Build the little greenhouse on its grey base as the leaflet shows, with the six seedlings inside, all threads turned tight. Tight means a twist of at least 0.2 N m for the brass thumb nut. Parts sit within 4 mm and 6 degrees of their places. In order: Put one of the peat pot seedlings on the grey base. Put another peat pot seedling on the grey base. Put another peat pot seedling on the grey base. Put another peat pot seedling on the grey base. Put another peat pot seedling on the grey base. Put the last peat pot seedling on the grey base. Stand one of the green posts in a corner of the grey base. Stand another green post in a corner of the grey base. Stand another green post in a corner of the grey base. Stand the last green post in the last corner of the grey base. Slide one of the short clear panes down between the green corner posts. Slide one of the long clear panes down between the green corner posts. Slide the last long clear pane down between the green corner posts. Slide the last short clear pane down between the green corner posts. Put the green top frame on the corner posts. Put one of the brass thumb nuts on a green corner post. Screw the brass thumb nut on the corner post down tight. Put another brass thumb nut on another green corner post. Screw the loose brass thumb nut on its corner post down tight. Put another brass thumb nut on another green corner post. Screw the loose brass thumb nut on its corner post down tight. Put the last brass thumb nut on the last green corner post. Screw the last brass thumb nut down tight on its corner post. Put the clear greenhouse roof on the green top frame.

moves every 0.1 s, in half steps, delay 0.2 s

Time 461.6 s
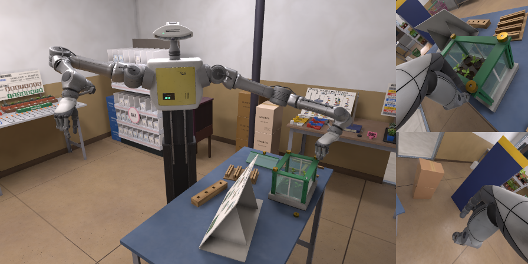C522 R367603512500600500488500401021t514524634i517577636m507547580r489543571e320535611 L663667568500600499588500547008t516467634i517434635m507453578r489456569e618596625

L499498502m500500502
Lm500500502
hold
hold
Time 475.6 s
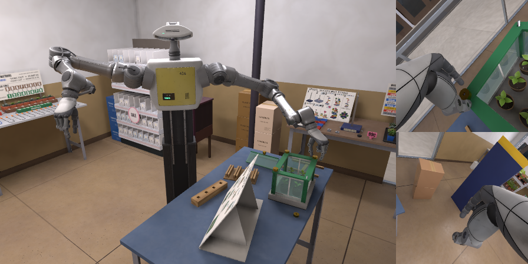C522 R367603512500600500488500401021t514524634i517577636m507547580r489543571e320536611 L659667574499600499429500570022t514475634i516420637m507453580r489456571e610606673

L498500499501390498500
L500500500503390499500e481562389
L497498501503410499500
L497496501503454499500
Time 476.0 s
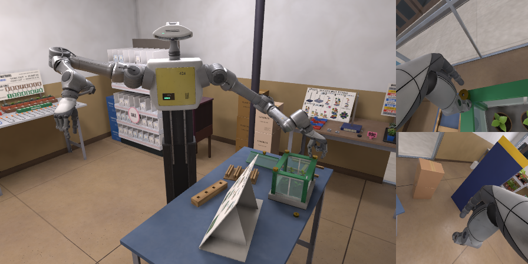C522 R366603512500600500488500401021t514524634i517577636m507547580r489543571e320536611 L660667574499600497401499486022t514475634i516420637m507453580r489456571e604624655

hold
L498498504503498499500
hold
hold
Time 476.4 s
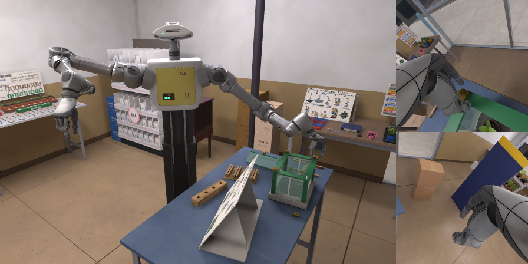C522 R367603512500600500488500401021t514524634i517577636m507547580r489543571e320535611 L659667573500600498406499467022t514475634i516420637m507453580r489456571e603626649

L500500500
hold
L497498505502500501500
L496498512
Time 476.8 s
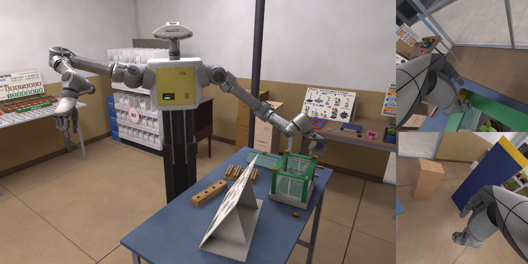C522 R366603512500600500488500401021t514524634i517577636m507547580r489543571e320535611 L659667573500600499406500466022t514475634i516420637m507453580r489456571e603626648

L497500510503498499500
L497500505
L499498502500500500500
hold
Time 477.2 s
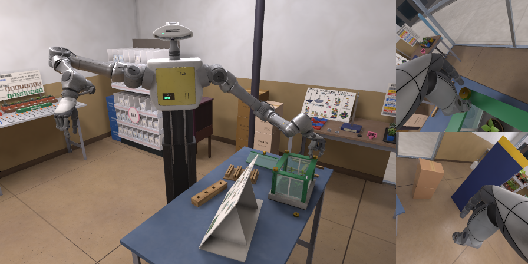C522 R366603512500600500488500401021t514524634i517577636m507547580r489543571e320535611 L659667575500600500406500466022t514475634i516420637m507453580r489456571e603626649

L499498502t500499500i500504500
L499500502t501496500i500507500
L498504504i500507500
L498502504500502500500t501496500i500507500
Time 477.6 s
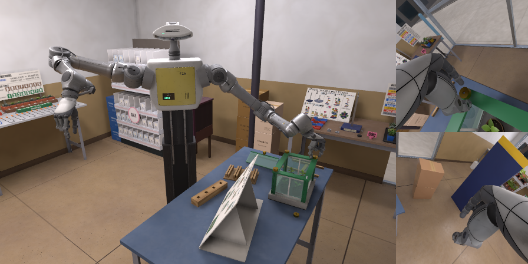C522 R366603512500600500488500401021t514524634i517577636m507547580r489543571e320535611 L659667575500600500406500466021t514474634i516422637m507453580r489456571e603626649

Lt500496500i500507500
L499498502t501496500i501507500
Li501507500
L499498502500504500500i501506498
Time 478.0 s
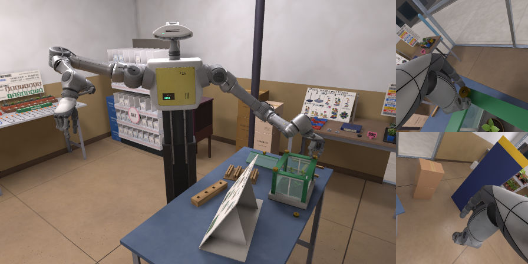C522 R366603512500600500488500401021t514524634i517577636m507547580r489543571e320535611 L659668575500600500406500467011t515469634i517430637m507453580r489456571e602627649

L499498502500510500500t502490497i502514495m500500498r500500498
L499500502500528500500t503482495i503521492m500500496r500500497
L499498502500554500500t504480494i503522492r500500497e515470558
L499498502499578502500t504480494m500500497r500500497
